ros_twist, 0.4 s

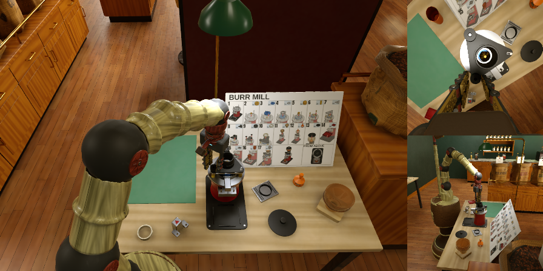R 289 -428 238, 0 1 -100, -88 -47 -1, 33. Base. Camera -230 -119 1084, 59 -31 -75, -47 -88 -1

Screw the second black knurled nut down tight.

twist: {linear: {x: 0.001, y: 0.000, z: 0.000}, angular: {x: 0.01, y: -0.02, z: 1.93}}
gripper: {position: 0.033}
cmd_vel: {linear: {x: 0.000, y: 0.000}, angular: {z: 0.000}}
